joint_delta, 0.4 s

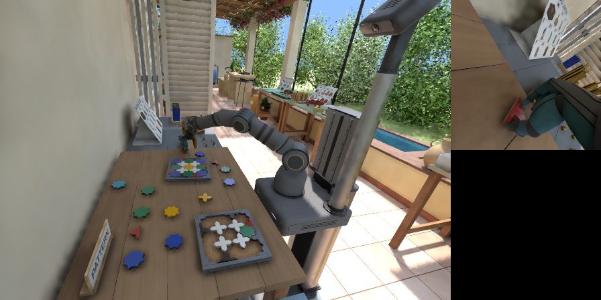R joints 32 57 -24 61 2 32 31, 479 -467 18, 0 0 -100, 31 -95 0, 20, tips 12 17 105, 12 62 105, 5 36 62. Torso joints 526. Base. Camera 555 651 561, -25 -87 -43, -97 25 7

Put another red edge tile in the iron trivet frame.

R500503500502500495501493t500506500i500496500m500500500
